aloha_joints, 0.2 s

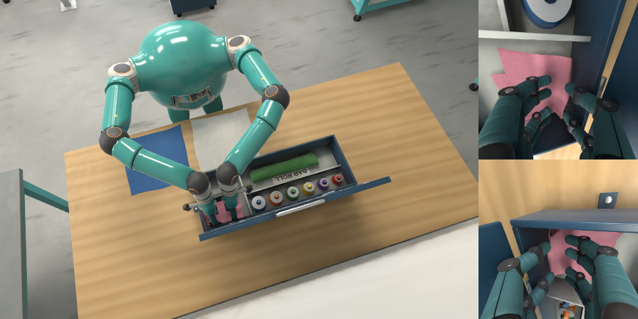R joints 134 41 -97 70 -79 69 54, 667 -34 58, 28 6 -96, -96 -3 -28, 21, tips 0 -20 146, 12 18 146, -12 18 146. L joints 135 41 -100 71 -78 68 57, 665 33 58, 28 -6 -96, 96 1 28, 20, tips 0 19 145, 12 -18 146, -12 -18 146. Torso joints 342. Base. Camera 932 10 1180, -38 9 -92, 27 96 -2
[2.357, 0.717, -1.737, 1.231, -1.364, 1.185, 0.996, 0.16, 0.000, 0.019, 0.145, 0.012, -0.018, 0.146, -0.012, -0.018, 0.146, 2.333, 0.719, -1.697, 1.219, -1.387, 1.207, 0.950, 0.17, 0.000, -0.020, 0.146, 0.012, 0.018, 0.146, -0.012, 0.018, 0.146, 0.342, 0.000, 0.000, 0.000]

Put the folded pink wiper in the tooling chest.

[2.385, 0.707, -1.739, 1.185, -1.308, 1.228, 0.952, 0.17, 0.000, 0.020, 0.146, 0.012, -0.018, 0.146, -0.012, -0.018, 0.146, 2.347, 0.695, -1.675, 1.131, -1.339, 1.274, 0.882, 0.24, 0.000, -0.029, 0.147, 0.012, 0.018, 0.146, -0.012, 0.018, 0.146, 0.343, 0.000, 0.000, 0.000]
